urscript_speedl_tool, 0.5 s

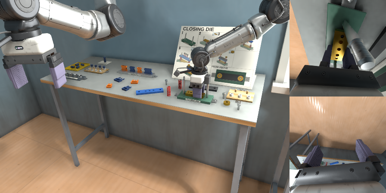R -265 185 470, 0 100 0, -99 0 16, 94. L 211 473 893, 0 100 0, 49 0 87, 32. Base. Camera 1304, -4 47 88, 100 8 0

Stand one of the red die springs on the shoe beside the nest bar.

speedl(in_tool([0.000, 0.000, 0.000, 0.00, 0.00, 0.00]), a=5) # right
rq_move(0) # right
speedl(in_tool([0.000, 0.000, -0.008, 0.00, 0.00, 0.00]), a=5) # left
rq_move(139) # left
set_base([0.000, 0.000, 0.000])
